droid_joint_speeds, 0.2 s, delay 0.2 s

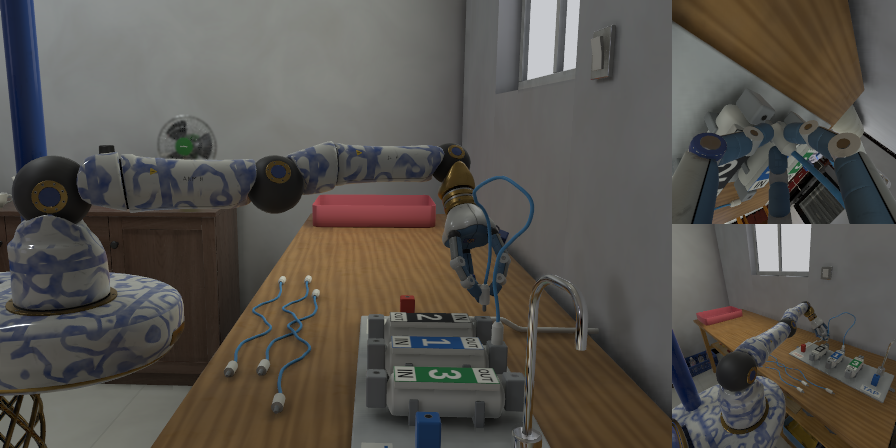R joints -22 85 -33 7 -8 92 97, 722 69 113, 16 -64 -75, 13 -74 66, 14, tips 0 -20 147, 13 1 145, -13 1 145. Torso joints 515. Base. Camera 548 -875 384, -7 98 -17, 100 7 -1

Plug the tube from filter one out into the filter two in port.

[-0.03, -0.02, 0.01, 0.09, -0.01, -0.05, 0.02, 1.00, 0.000, 0.000, 0.000, 0.000, 0.000, 0.000, 0.000, 0.000, 0.000, -0.003, 0.000, 0.000, 0.00]
